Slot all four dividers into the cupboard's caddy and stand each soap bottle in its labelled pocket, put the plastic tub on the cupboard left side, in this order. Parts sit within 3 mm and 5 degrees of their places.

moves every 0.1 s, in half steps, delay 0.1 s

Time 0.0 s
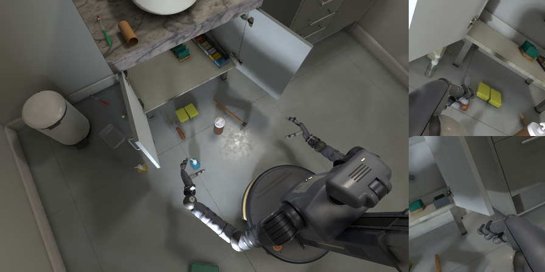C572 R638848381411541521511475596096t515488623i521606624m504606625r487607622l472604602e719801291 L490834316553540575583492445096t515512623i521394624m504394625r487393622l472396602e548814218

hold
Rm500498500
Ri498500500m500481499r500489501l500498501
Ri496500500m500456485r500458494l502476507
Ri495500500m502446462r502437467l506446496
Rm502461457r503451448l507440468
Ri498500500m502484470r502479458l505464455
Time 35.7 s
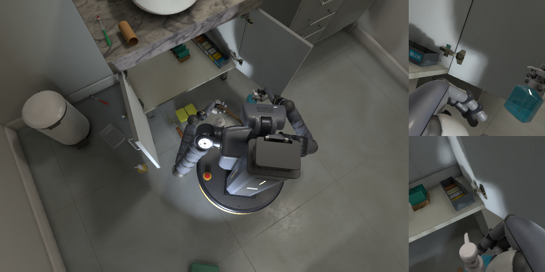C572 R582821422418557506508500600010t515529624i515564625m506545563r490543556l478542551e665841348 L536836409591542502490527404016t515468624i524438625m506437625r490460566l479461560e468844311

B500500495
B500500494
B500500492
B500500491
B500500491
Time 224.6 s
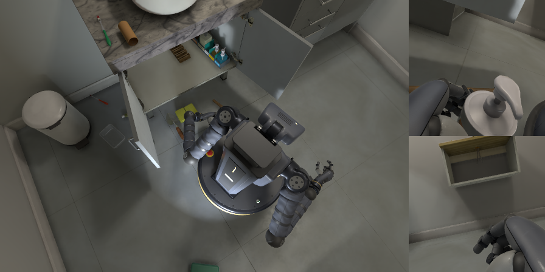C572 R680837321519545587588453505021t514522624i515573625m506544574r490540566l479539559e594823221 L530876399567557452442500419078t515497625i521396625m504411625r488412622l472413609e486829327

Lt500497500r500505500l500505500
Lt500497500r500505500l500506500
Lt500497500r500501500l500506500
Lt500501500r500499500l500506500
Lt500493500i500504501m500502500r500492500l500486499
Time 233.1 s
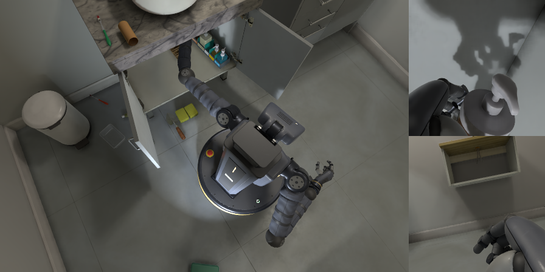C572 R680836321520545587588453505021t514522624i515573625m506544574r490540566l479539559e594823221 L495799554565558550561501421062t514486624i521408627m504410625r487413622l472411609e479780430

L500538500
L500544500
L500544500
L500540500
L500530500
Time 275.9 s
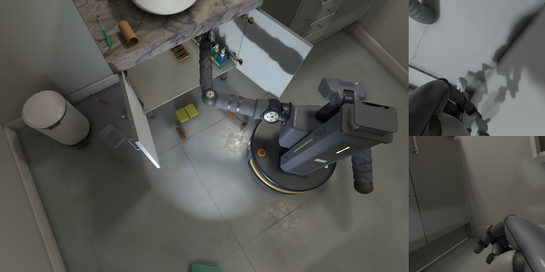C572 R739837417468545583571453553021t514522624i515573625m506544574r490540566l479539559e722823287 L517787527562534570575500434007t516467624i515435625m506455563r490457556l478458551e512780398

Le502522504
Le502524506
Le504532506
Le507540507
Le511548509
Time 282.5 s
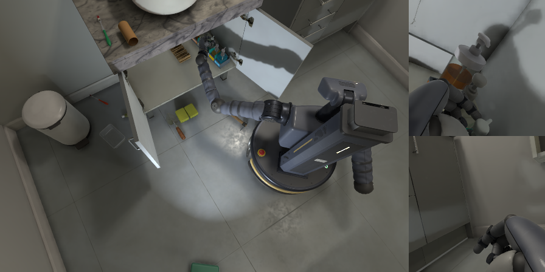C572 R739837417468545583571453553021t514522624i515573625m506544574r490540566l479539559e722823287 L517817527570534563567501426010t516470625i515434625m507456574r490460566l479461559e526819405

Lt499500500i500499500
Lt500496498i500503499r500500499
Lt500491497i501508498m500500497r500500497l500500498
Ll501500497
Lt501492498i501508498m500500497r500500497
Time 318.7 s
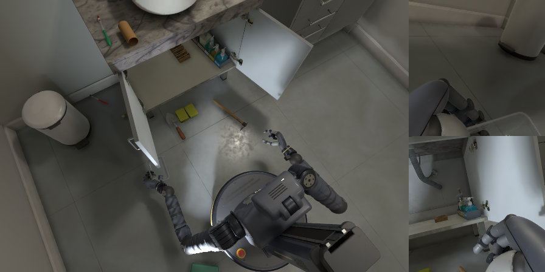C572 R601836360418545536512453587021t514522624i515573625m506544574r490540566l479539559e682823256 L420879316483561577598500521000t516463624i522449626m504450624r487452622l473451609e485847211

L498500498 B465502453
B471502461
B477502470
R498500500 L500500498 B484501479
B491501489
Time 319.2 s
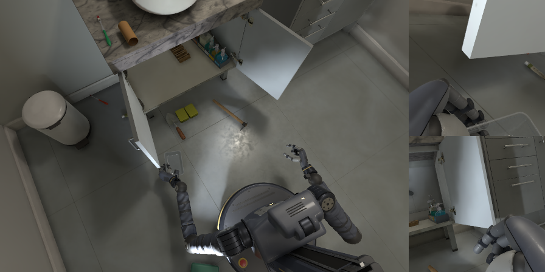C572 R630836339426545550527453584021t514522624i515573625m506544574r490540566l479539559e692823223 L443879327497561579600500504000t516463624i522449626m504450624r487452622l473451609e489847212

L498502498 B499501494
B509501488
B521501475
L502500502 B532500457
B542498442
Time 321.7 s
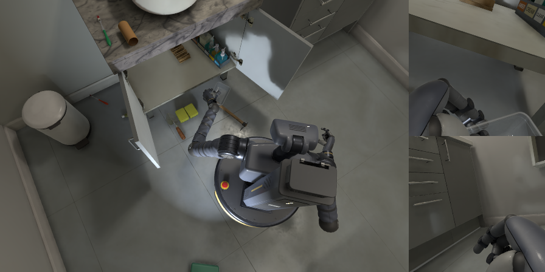C572 R681836369468545583571453553021t514522624i515573625m506544574r490540566l479539559e666823239 L520874462544561566584499445000t516463624i521449626m505450625r487452622l473451609e487844341

L467414443500494498500r501503499e441458461
L463412445500490498500t501491497i499506498e449462462
L459414447500486496500t501489497i499507498m500501499e459466465
L454414452500482496500e465468471
L444416459500478498500e472470478
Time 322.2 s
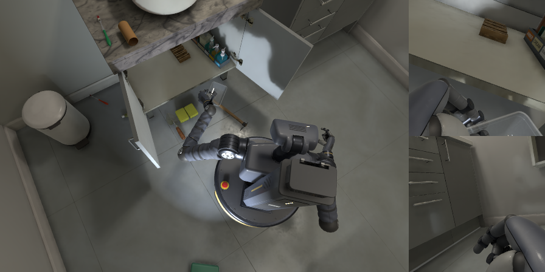C572 R681837369468545583571453553021t514522624i515573625m506544574r490540566l479539559e666823239 L511853449540560569587497451000t516463624i521449626m505450624r487453622l473451609e476835333

L437420469500474498500i499507497e479474488
L425428486500470498500e484480503
L414440505498468498500e488486519
L408460526500468496500e493490535
L405476538500466496500e498492544
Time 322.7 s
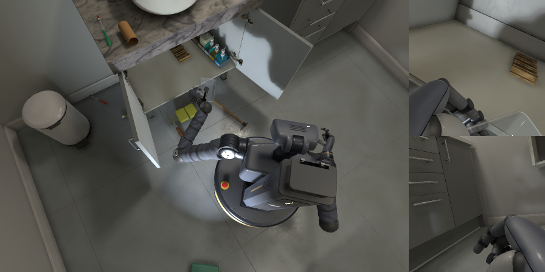C572 R681837369468545583571453553021t514522624i515573625m506544574r490540566l479539559e666823239 L492833443524560576596495474000t516463624i521449626m505450624r487453622l473451609e470829332

L403484542500464498500t500493497i500505498e500490550
L401486538500464498500t500492497i499506498e500488550
L398490533498464498500t500491497e500488548
L398490529498464498500t500489497i499507498e502486548
L398490527500464498500e502484546
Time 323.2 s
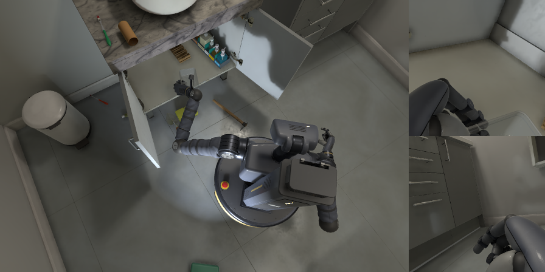C572 R681837369468545583571453553021t514522624i515573625m506544574r490540566l479539559e666823239 L464828453500560580599492506000t516463624i521449626m505450624r487453622l473451609e470826344

L398492523500466498500i500508497e502482544
L397496519500468498500t501489496e502480544
L395494517500468498500e502476544
L395496517500472498500e502474546
L395498515500476498500e504472546
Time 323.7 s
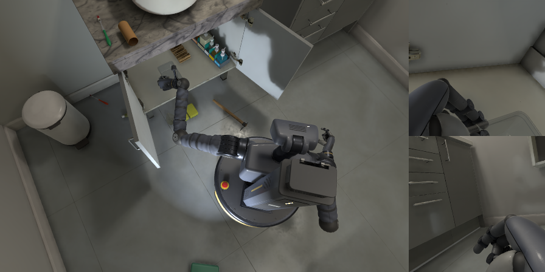C572 R681836369468545583571453553021t514522624i515573625m506544574r490540566l479539559e666823239 L434826459476561575592490537000t516463624i521449626m505450624r487453622l473451609e470821356

L393504515500478500500e506470548
L395508515500482500500
L405520512500488498500
L421530511500492498500
L451536508
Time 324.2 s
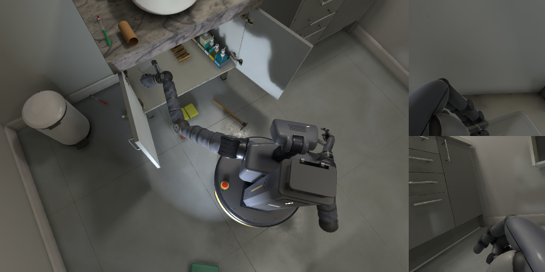C572 R681836369468545583571453553021t514522624i515573625m506544574r490540566l479539559e666823239 L405828463464562570584488554000t516463624i521449626m505450624r487453622l473451609e472812369

L480532504
L496528502502500502500
L500524502t500492497i499505498m499500500
L502520500
L502516500
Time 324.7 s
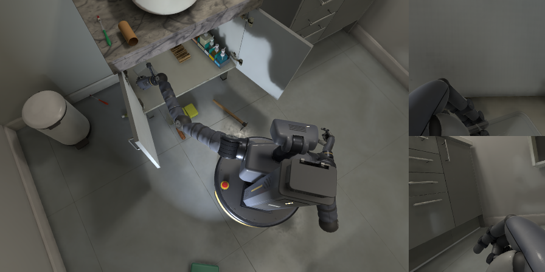C572 R681836369468545583571453553021t514522624i515573625m506544574r490540566l479539559e666823239 L398837464463562569582488555000t516463624i521449626m504450624r487453622l473451609e475812373

L502510500t500492498
hold
hold
hold
Lt500494498i500504499r500501499
Lt500498499i500501499
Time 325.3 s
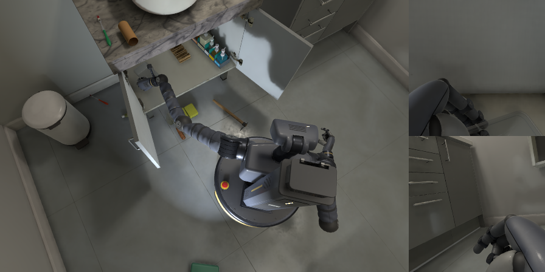C572 R681836369468545583571453553021t514522624i515573625m506544574r490540566l479539559e666823239 L399839464463562569583488555000t516463624i521449626m504450624r487453622l473451609e475813373

Lt500501500i500499500m500499500r500499500l500499500
Lt500502500i500495501m500498500r500498500l500497500
Lt500502500i500492501m500496500r500496500l500496500
Lt500503500i500494500m500495500r500495500l500495500
Lt500511500i500483500m500486501r500485500l499483501
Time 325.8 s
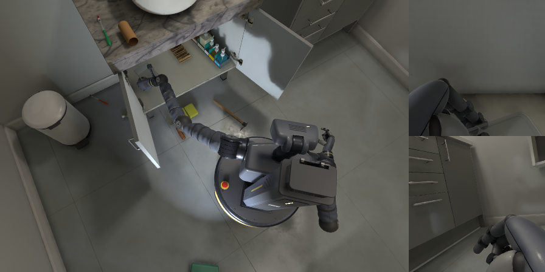C572 R681836369468545583571453553021t514522624i515573625m506544574r490540566l479539559e666823239 L399839464463562569583488555004t516467624i521448626m504448624r487451622l473449609e475813373

Lt500509500i500485499m500485501r500480501l500485500
Lt500505500r500485500
Ll501493499
hold
Ll500497500
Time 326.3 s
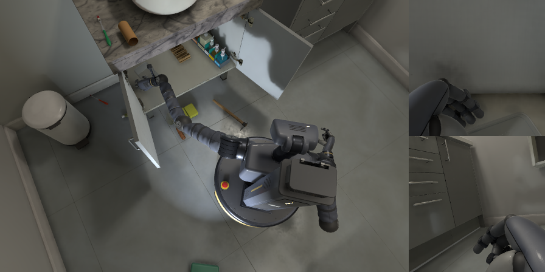C572 R681836369468545583571453553021t514522624i515573625m506544574r490540566l479539559e666823239 L399839464463562569582488555030t515476624i521431626m504431625r487431622l473430609e475812373

hold
hold
L502484496
L503468492
L505454490
L509452487
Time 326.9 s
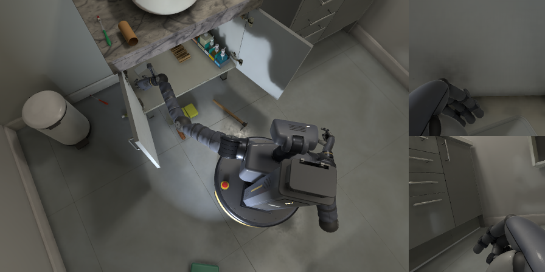C572 R681836369468545583571453553021t514522624i515573625m506544574r490540566l479539559e666823239 L399835463463561569582488555030t515476624i520431626m504431625r487430622l473428609e474812372

L516446479500504500500e473492466
L530446471500508500500
L549452460500510500500
L566464452498512500500
L576476447498514500500
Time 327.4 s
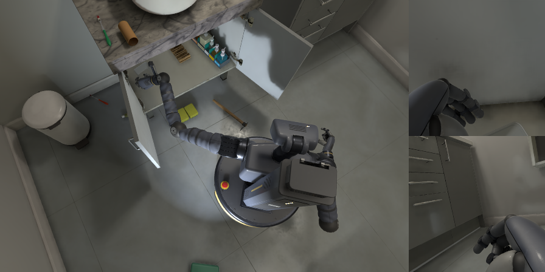C572 R681837369468545583571453553021t514522624i515573625m506544574r490540566l479539559e666823239 L406822456466561571585488551030t515476624i520431626m504431625r487430622l473428609e467812361

L580486445500514500500
L582494443500512498500
L580498445500512498500e509538445
L578500445500512500500e512536447
L576502447500512500500e514534451
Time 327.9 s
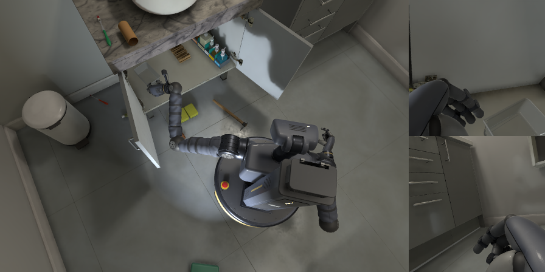C572 R681836369468545583571453553021t514522624i515573625m506544574r490540566l479539559e666823239 L428817441475562574591488541030t515476624i520431626m504431625r487430622l473428609e466821344

L561504459500510500500e513528463
L540504471500506500500e510518475
L519504486
L506502496
hold
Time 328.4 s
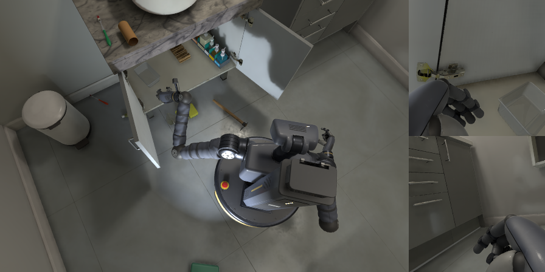C572 R681836369468545583571453553021t514522624i515573625m506544574r490540566l479539559e666823239 L442818431480562576593489534030t515476624i520431626m504431625r487430622l473428609e469827335

hold
hold
hold
hold
hold
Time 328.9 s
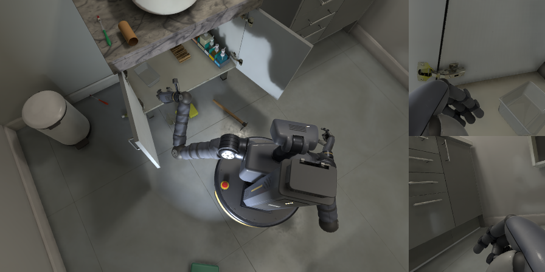C572 R681837369468545583571453553021t514522624i515573625m506544574r490540566l479539559e666823239 L442818431480562576593489534030t515476624i520431626m504431625r487430622l473428609e469827335

hold
hold
hold
hold
hold
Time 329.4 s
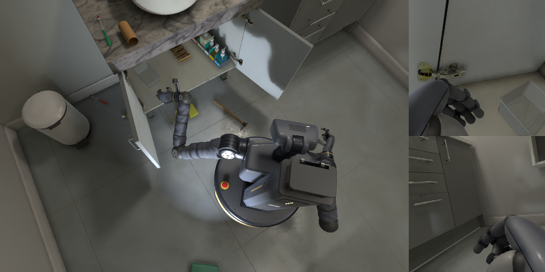C572 R681836369468545583571453553021t514522624i515573625m506544574r490540566l479539559e666823239 L442818431480562576593488534030t515476624i520431626m504431625r487430622l473428609e469827335

done
